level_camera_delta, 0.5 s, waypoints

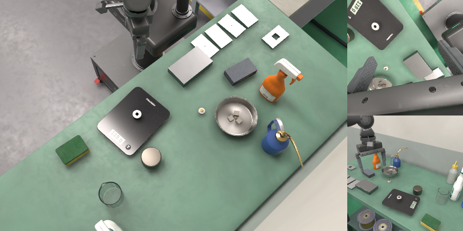R -77 903 589, -10 99 -7, -31 3 95, 110. Camera 2096, 4 93 36, 100 -4 0

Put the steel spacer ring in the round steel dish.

R502514492496490505460
